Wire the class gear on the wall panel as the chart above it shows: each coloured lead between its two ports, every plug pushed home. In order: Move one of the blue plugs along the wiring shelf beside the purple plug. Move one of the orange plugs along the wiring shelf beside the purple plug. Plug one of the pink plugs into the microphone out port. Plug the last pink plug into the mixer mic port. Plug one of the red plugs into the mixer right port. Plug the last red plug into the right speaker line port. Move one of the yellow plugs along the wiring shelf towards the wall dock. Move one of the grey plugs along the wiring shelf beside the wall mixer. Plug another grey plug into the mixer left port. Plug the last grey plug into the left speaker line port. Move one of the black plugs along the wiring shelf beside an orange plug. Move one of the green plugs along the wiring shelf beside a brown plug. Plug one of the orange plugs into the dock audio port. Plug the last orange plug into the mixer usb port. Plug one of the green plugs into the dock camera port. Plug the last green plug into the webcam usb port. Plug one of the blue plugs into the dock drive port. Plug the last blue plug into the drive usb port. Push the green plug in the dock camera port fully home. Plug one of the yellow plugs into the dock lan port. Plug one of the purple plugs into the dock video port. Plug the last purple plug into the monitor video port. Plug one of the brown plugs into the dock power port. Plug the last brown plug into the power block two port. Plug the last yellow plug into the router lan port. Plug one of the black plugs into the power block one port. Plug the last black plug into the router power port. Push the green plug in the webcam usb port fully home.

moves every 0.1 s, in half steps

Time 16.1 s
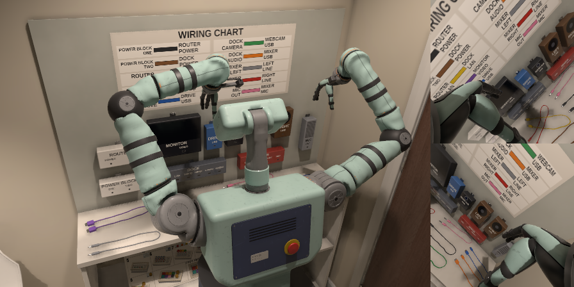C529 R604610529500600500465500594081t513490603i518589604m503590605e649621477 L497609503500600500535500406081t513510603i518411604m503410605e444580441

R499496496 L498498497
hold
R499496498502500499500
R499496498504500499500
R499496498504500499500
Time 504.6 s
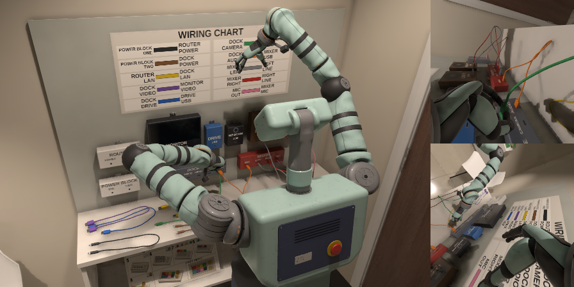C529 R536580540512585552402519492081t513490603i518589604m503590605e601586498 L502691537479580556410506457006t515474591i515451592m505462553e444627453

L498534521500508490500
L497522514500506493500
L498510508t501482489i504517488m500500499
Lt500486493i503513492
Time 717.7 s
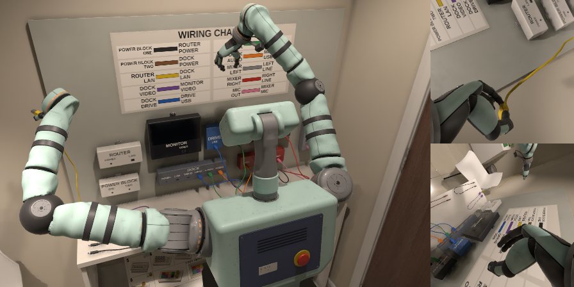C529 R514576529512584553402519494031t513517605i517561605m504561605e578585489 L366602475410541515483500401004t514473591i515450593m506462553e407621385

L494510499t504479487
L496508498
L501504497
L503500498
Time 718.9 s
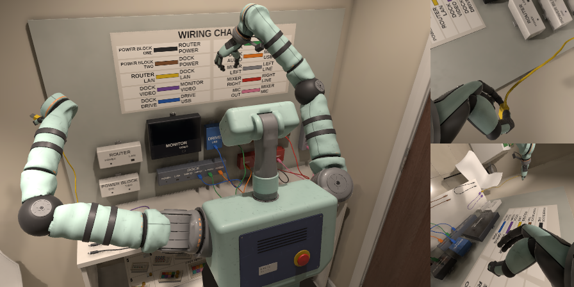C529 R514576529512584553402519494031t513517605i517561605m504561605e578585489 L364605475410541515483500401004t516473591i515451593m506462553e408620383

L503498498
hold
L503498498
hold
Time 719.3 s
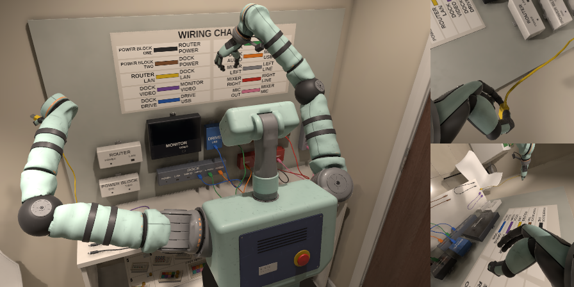C529 R514576529512584553402519494031t513517605i517561605m504561605e578585489 L364605475410541515483500401004t516473591i515451593m506462553e408619383

L503498498
hold
L503498498
hold
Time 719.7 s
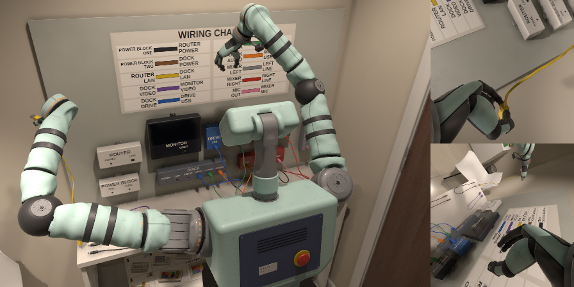C529 R514576529512584553402519494031t513517605i517561605m504561605e578585489 L364605475410541515483500401004t516473591i515451593m506462553e408619382

L503498498
L503498498
L503498498
L505498497
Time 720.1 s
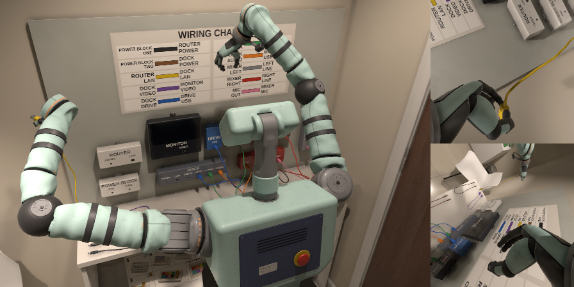C529 R514576529512584553402519494031t513517605i517561605m504561605e578585489 L364606475410541515483500401004t516473591i515451593m506462553e408619382

L505498497
L503498498
L503498498
L503498498
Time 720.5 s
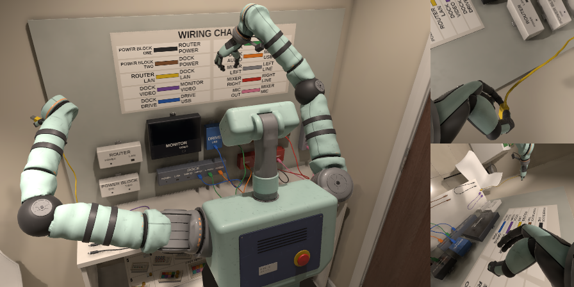C529 R514576529512584553402519494031t513517605i517561605m504561605e578585489 L364606475410541515483500401004t516473591i515451593m506462553e409619381

L503498498
L503498498
L503498498
L503498498
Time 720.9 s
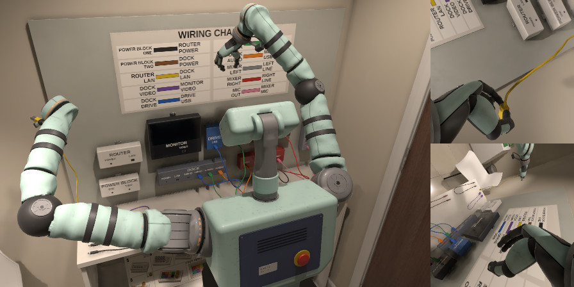C529 R514576529512584553402519494031t513517605i517561605m504561605e578585489 L364607475410541515483500401004t516473591i515451593m506462553e409618381

L503498498
L503498498
L503498498
L503498498
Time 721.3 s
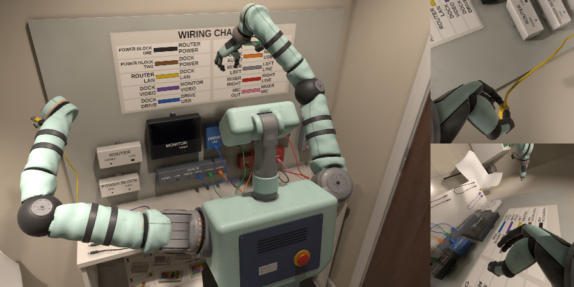C529 R514576529512584553402519494031t513517605i517561605m504561605e578585489 L364607475410541515483500401004t516473591i515451593m506462553e409618381

L503498498t501479486
L503498498
L503498498
L505498497
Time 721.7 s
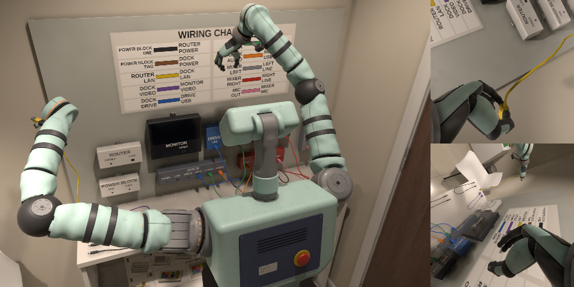C529 R514576529512584553402519494031t513517605i517561605m504561605e578585489 L364607475410541515483500401004t516473591i515450593m506462553e409618381

hold
hold
hold
hold
L508502497502492499500
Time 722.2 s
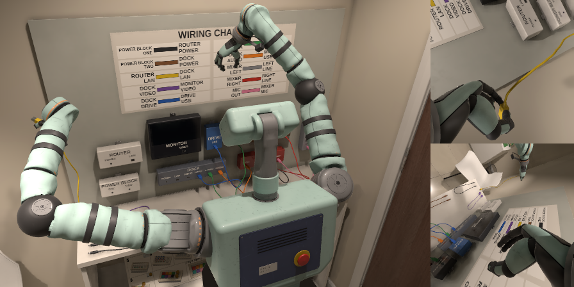C529 R514576529512584553402519494031t513517605i517561605m504561605e578585489 L364607475410541515483500401004t516473591i515450593m506462553e409618380

L515510494501484497500
L523518491501478497500
L533522492499476496500
L549526498498486494500
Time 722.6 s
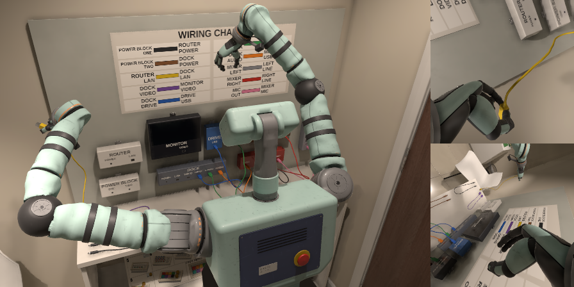C529 R514576529513584553402519494031t513517605i517561605m504561605e578585489 L369612473410543502498500400004t516473591i515450593m506462553e408620383

L564528502500502493500
L574532505500512493500
L581534508499518491500
L581536512499522488500
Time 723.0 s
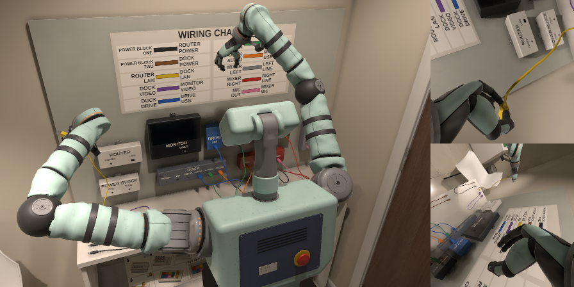C529 R514576529512584553402519494031t513517605i517561605m504561605e578585489 L384620475412548507492500400004t516473591i515450593m506462553e410617380

L579538516498526487500
L577540520495528486500
L575540521495528486500
L575540521496528488500
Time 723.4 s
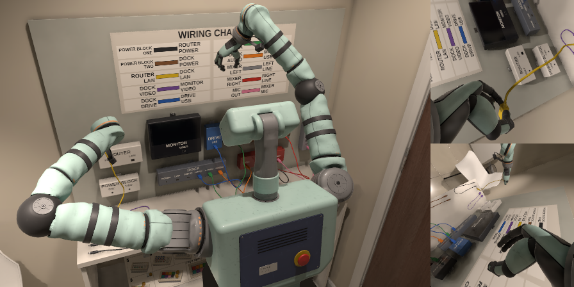C529 R514576529513584553402519494031t513517605i517561605m504561605e577585489 L401629480420556522473499404004t516473591i515450593m506462553e410616379

L575542521496530488500
L576542523495530486500
L575542524494528487500
L571542526495528489500e479542544
